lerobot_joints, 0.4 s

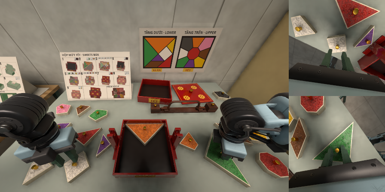R joints 129 62 -105 135 -91 98 7, 352 -306 46, -12 -27 -96, -91 41 0, 25. L joints 145 66 -114 141 -76 82 90, 317 253 80, -15 -5 -99, 32 -95 0, 31. Torso joints 343. Base. Head 0 41. Camera 219 0 451, 75 0 -66, 0 -100 0
{"right_j1.pos": 129.4, "right_j2.pos": 61.6, "right_j3.pos": -105.1, "right_j4.pos": 134.6, "right_j5.pos": -91.2, "right_j6.pos": 98.4, "right_j7.pos": 6.9, "right_grip.pos": 23, "left_j1.pos": 145.3, "left_j2.pos": 66.0, "left_j3.pos": -113.7, "left_j4.pos": 140.6, "left_j5.pos": -76.1, "left_j6.pos": 81.5, "left_j7.pos": 89.7, "left_grip.pos": 28, "t1.pos": 342.8, "forward.pos": 0.0, "left.pos": 0.0, "turn_left.pos": 0.0, "pan.pos": 0.1, "tilt.pos": 41.5}

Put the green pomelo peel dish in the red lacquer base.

{"right_j1.pos": 128.7, "right_j2.pos": 61.6, "right_j3.pos": -105.4, "right_j4.pos": 134.5, "right_j5.pos": -92.1, "right_j6.pos": 98.0, "right_j7.pos": 6.9, "right_grip.pos": 0, "left_j1.pos": 145.3, "left_j2.pos": 66.0, "left_j3.pos": -113.7, "left_j4.pos": 140.6, "left_j5.pos": -76.1, "left_j6.pos": 81.5, "left_j7.pos": 89.7, "left_grip.pos": 28, "t1.pos": 342.9, "forward.pos": -0.2, "left.pos": 0.1, "turn_left.pos": 0.0, "pan.pos": 0.1, "tilt.pos": 41.5}
